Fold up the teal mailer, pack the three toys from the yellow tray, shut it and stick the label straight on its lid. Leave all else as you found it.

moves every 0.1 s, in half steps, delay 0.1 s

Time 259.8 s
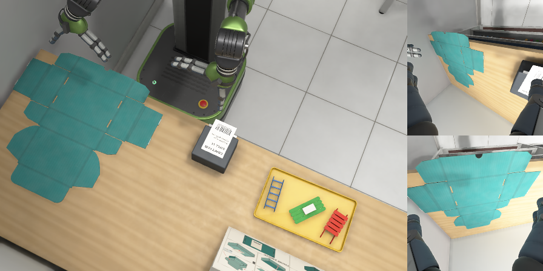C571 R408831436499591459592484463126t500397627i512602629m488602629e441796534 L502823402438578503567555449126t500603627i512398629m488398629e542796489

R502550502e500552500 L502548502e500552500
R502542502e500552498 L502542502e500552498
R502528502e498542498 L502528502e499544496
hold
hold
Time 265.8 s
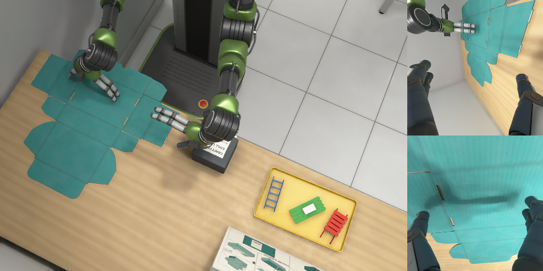C571 R407862421497599486590497457126t500410636i512589637m488589637e437805508 L481826368419550531540586468126t500584640i512417641m488417641e533800441

R370498539500500500500
R382506535
R403514530
R439524520
R472528510
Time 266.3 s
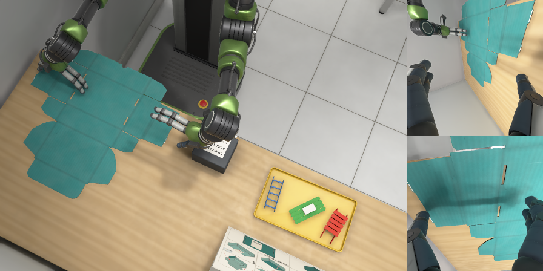C571 R382863428498599486590496456126t500410636i512589637m488589637e433805508 L481826368419550531540586468126t500584640i512417641m488417641e533800441

R498526502
R513518496
R529510496
R543504496
R555502499
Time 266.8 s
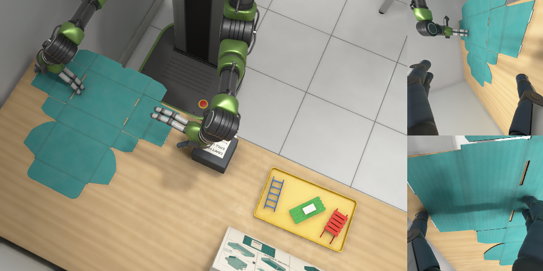C571 R382867428497599486590497456126t500408634i512589637m488589637e433805508 L481826368419550531540586468126t500584640i512417641m488417641e533800441

R561502500
R563502500t500503502
R563502500
R561502500
R560502502t500504502
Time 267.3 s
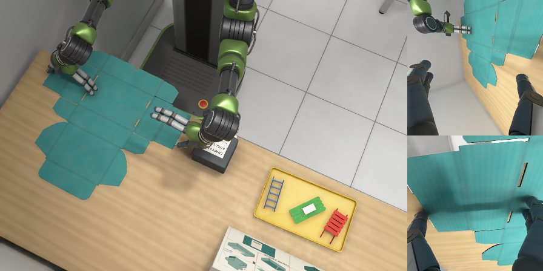C571 R395867428497599486590497456126t500408634i512590636m488589637e436806511 L481826368419550531540586468126t500584640i512417641m488417641e533800441

R560502502500498498500
R558502502t500504503
R542502502
Rt500504503
hold
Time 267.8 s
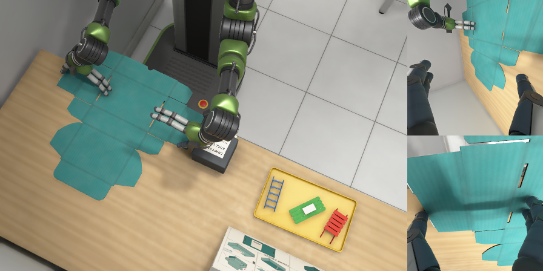C571 R406867427497599486590497457126t500408635i512590636m488589637e437806513 L481826368419550531540586468126t500584640i512417641m488417641e533800440

R504502503t500505503
Ri500498501
R504500503498500500500t500502501i500501499m500503498 L500500500
R510486501496500501500 L495510489503502504500
R524474501490500503500t500502500m500502498 L491520475509502511500
R559472498475500509500t500500499i500501499 L487528464510504513500
